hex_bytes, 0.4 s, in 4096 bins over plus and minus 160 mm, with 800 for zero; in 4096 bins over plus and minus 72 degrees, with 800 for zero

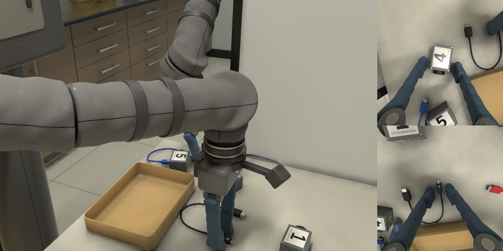R 53 462 499, 0 100 0, -43 0 -90, 24. L 63 455 671, 30 90 -32, -73 0 -68, 58. Camera 476, 0 45 89, 100 1 0

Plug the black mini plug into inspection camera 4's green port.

8008008007FC801800E8F8008008007FD805800D58
